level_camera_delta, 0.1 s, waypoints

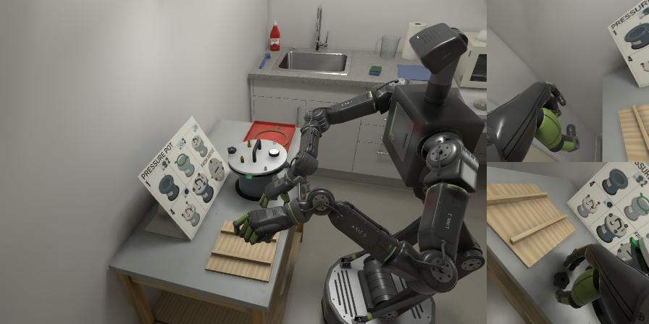R 76 874 893, 0 100 0, -100 0 -2, 45, tips 15 17 125, 24 77 126, 7 77 125, -10 40 66, -21 39 60. L -19 690 597, -44 89 -5, 89 45 10, 24, tips 17 -20 106, 17 -74 108, 6 -44 74, -10 -40 66, -22 -39 59. Base. Camera 910, -3 59 81, 100 5 0

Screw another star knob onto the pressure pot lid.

R500514500500500500483t500508500i500493500m500494500r500500500l500500500 L500500500500500499501t499501500i500500500m500500499r500500499l500500500 B500500499
